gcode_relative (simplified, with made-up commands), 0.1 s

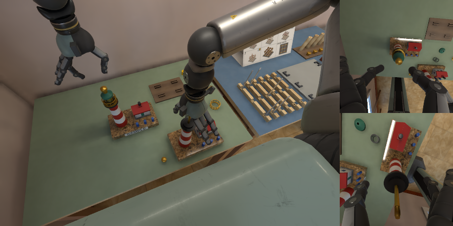R 362 -199 1021, -3 0 -100, -92 -40 3, 125, tips 0 -73 145, 23 102 129, 0 70 147, -23 102 129. L 584 76 1165, 1 1 -100, 0 -100 -1, 55, tips 0 37 145, 23 -102 129, 0 -36 147, -23 -103 129. Base. Head -21 57. Camera 121 -26 1531, 50 -19 -84, -36 -93 0

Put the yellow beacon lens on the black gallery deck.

T1 G91 G1 X0.3 Y-0.4 Z7.0 A0.0 B0.0 C0.0 S108.8
T1 M100 (thumb) 0.0 3.1 -0.2
T1 M100 (middle) 0.0 -3.9 0.1
T2 G91 G1 X0.0 Y0.0 Z0.0 A0.0 B0.0 C0.0 S56.0
